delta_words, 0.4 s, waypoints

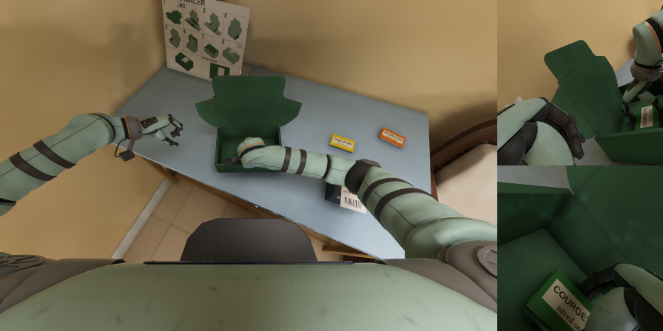R 2 575 321, 2 100 1, -1 -1 100, 54, tips 12 4 104, 18 70 105, 3 71 105. L -211 437 310, 44 89 9, -66 39 -64, 9, tips 13 -6 104, 16 -26 76, 5 -28 75. Base. Head 0 57. Camera 1339, 0 91 42, 100 0 0

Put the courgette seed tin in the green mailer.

R right 1 down 4 cw 1 open 19t500491500i500513500m500513500 L right 1 open 1t500500500i500500500m501499501 B500500500
